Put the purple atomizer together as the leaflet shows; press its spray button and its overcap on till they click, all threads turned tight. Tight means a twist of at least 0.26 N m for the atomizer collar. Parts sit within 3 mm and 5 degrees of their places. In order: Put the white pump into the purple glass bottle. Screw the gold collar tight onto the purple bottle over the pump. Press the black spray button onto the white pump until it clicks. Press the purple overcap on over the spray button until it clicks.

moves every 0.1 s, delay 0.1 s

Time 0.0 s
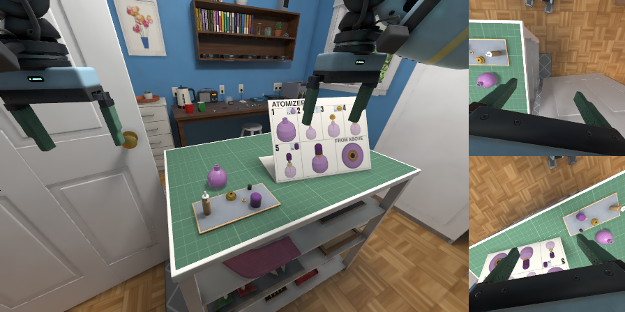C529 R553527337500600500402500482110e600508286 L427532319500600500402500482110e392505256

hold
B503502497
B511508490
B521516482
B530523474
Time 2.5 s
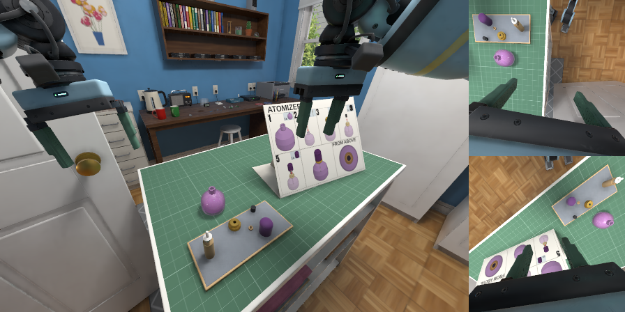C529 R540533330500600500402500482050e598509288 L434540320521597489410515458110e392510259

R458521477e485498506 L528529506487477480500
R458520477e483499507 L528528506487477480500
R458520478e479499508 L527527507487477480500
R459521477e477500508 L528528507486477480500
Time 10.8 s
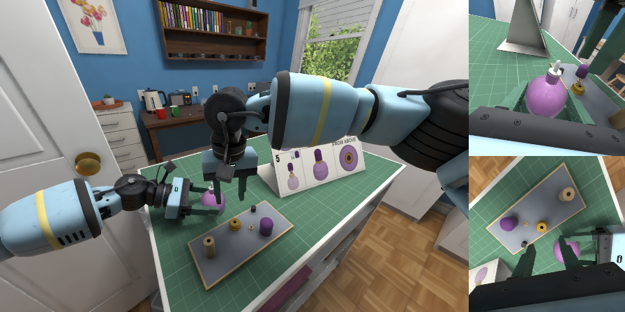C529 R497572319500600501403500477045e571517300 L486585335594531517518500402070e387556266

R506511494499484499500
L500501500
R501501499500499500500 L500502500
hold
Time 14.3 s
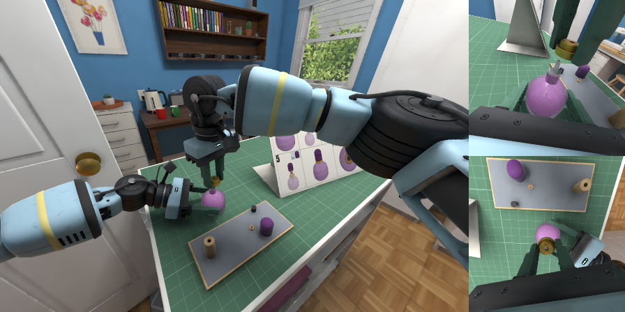C529 R484566332500600499436499423032e556520301 L486585335594531517518500402070e387556266

hold
hold
hold
R499503501
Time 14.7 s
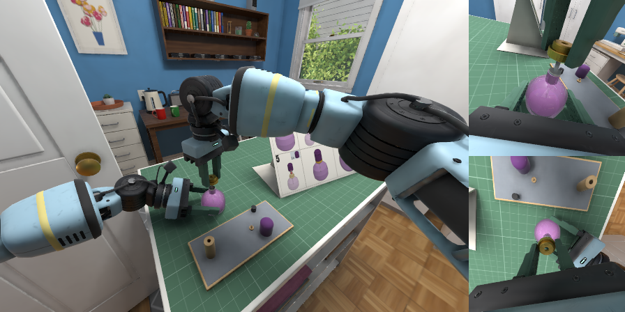C529 R483567333500600500440500420032e553521301 L486585335594531517518500402070e387557266

R498506501
R498510501
R499511500
R500510500
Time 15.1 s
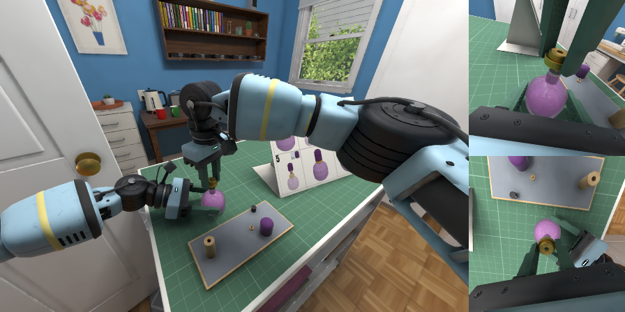C529 R482570333500600500440500420032e552522302 L486585335594531517518500402070e387557266

R500509500
R500507500500499500500
R500506500500503500500
R500504500500523500500
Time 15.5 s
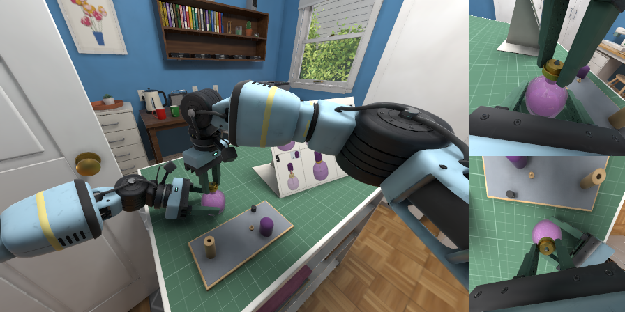C529 R482573333500600500440500420032e553524302 L486585335594531517518500402070e387557266

R500502501500543500500e500494498
R500502501500552500500
R500502500500554500500
R499502500500554500500
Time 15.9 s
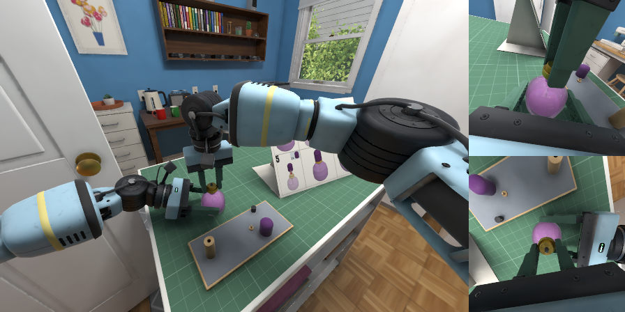C529 R483574334500600500404500472032e553523302 L486585335594531517518500402070e387557266

R499502500500554500500e498492497
R499502500500554501500
R498502500500554501500
R498502500500555501500
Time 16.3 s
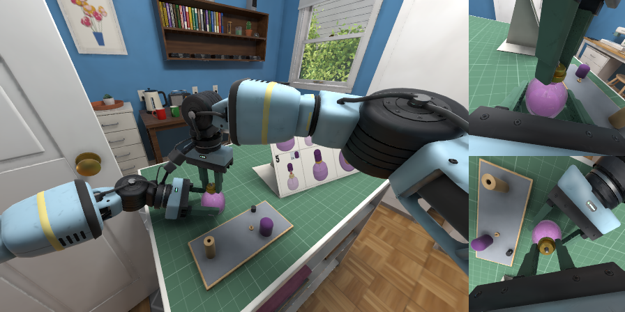C529 R483574334500600500414500551032e553520301 L486585335594531517518500402070e387557266

R498502500501554501500e497491497
R497502501501554501500
R497501501501554501500
R497502501501554501500
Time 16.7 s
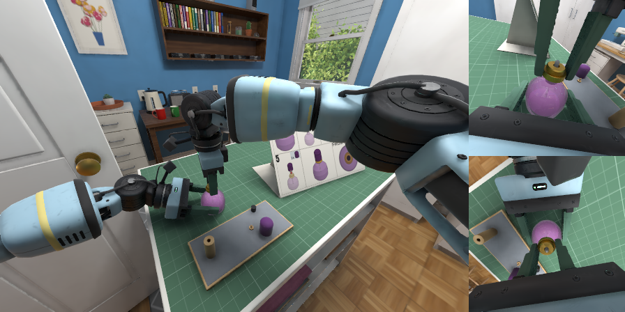C529 R483574333501600499479501598032e552516300 L486585335594531517518500402070e387557266

R498502501501554501500e497490496
R498501501501554501500
R498501502501554501500
R498501502501554500500
